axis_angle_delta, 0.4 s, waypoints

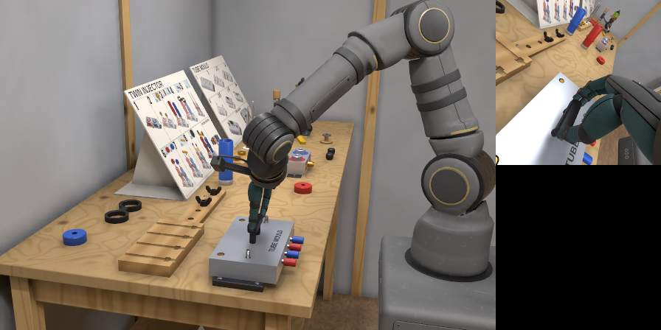R 408 32 88, 15 -2 -99, -1 -100 2, 47, tips 12 10 105, 20 69 105, 6 70 105. Base. Camera 218 947 476, 21 -93 -29, -97 -23 2

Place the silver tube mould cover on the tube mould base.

position: 0.0 0.1 -0.3; rotation: 0.84 0.19 0.50 0.2; gripper: 5.0; thumb: 0.0 -0.1 0.0; index: 0.0 0.1 0.0; middle: 0.0 0.1 0.0
base: 0.0 0.0 0.0
